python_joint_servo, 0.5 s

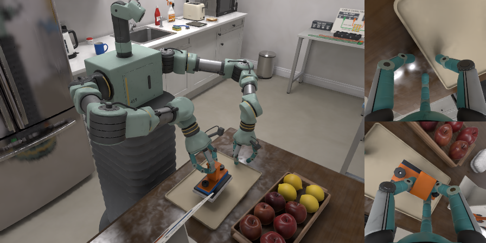R joints 103 25 -108 121 -145 88 -20, 524 -60 133, 53 7 -84, 13 -99 -1, 18, tips 0 -28 147, 5 10 142, -7 10 142. L joints 83 39 -95 97 -119 89 -59, 517 176 21, 0 -13 -99, 0 -99 13, 50, tips 0 32 147, 29 -17 146, -29 -17 146. Torso joints 430. Base. Camera 910 -665 798, -55 63 -55, 76 65 -1
right.servo_j([1.801, 0.440, -1.877, 2.103, -2.536, 1.531, -0.352])
right.gripper.move(0.018)
right.move_thumb(0.000, -0.028, 0.147)
right.move_index(0.005, 0.010, 0.142)
right.move_middle(-0.007, 0.010, 0.142)
left.servo_j([1.454, 0.682, -1.657, 1.686, -2.080, 1.560, -1.025])
left.gripper.move(0.050)
left.move_thumb(0.000, 0.032, 0.147)
left.move_index(0.029, -0.017, 0.146)
left.move_middle(-0.029, -0.017, 0.146)
torso.move(0.430)
base.move(0.000, 0.000, 0.000)

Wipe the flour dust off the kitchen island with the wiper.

right.servo_j([1.804, 0.467, -1.874, 2.110, -2.517, 1.497, -0.399])
right.gripper.move(0.003)
right.move_thumb(0.000, 0.004, 0.130)
right.move_index(0.002, -0.015, 0.133)
right.move_middle(-0.003, -0.013, 0.133)
left.servo_j([1.454, 0.683, -1.658, 1.687, -2.080, 1.561, -1.026])
left.move_thumb(0.000, 0.033, 0.146)
left.move_index(0.028, -0.017, 0.147)
left.move_middle(-0.029, -0.016, 0.146)
